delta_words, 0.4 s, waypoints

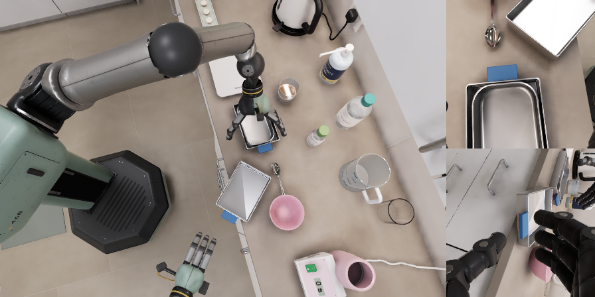R -48 957 -59, 35 48 81, 19 -88 44, 29, tips 0 -24 145, 23 22 147, 0 22 147, -23 22 147. L 113 935 282, 13 79 -60, -99 7 -14, 126, tips 0 86 138, 23 -85 140, 0 -85 140, -23 -85 140. Camera 1033, 1 97 24, 100 -1 0

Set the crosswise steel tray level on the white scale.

R right 0 close 1t500500500i500500500m500500500r500500500 L left 29 up 7 near 111 tipaway 1 cw 28t500500500i500500500m500500500r500500500
